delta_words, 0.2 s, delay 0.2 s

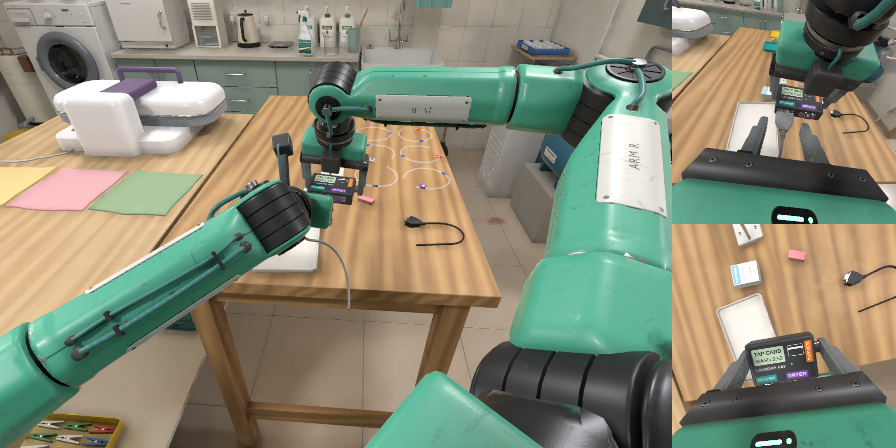R -3 360 615, 0 96 29, 98 6 -17, 96. L -48 341 528, 13 45 89, 98 5 -17, 47. Camera 1408, 0 60 80, 100 0 0

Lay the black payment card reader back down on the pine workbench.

R right 0 tipaway 0 close 10 L down 2 away 5 tipright 1
